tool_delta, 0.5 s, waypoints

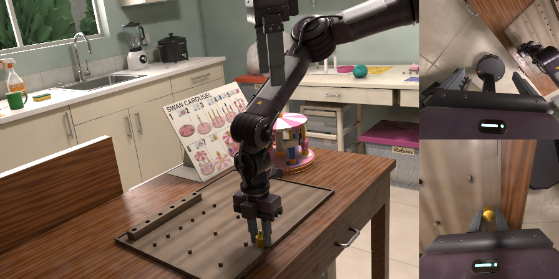R 56 560 882, 1 100 -1, 77 -1 -64, 27. L 81 108 632, 0 100 0, -1 0 100, 110. Base. Camera 586, -4 31 95, 99 13 0

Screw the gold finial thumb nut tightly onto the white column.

R510494450501500500491 L501501500500500500500 B500500500
